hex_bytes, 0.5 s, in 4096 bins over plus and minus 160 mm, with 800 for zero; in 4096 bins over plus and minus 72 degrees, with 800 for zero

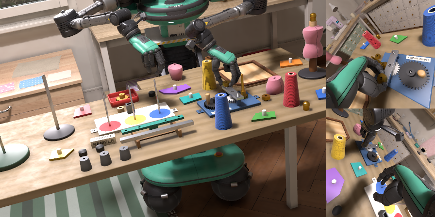R -111 530 1481, 0 100 0, 78 0 -63, 30, tips 15 24 125, 24 69 125, 6 69 126, -10 40 66, -22 39 60. L 141 606 1455, -1 100 0, -91 -1 42, 21, tips 15 -30 123, 24 -66 125, 6 -65 125, -10 -40 63, -21 -39 57. Camera 671, -6 42 91, 99 14 0

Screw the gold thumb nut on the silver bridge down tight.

7FF7FE800800800800AFA8008008008008008008008008008008008008008008007FE80F8088007FEEBAF1780B7AB7D97F48307F07F58237F48027FC7CB8007F57CB
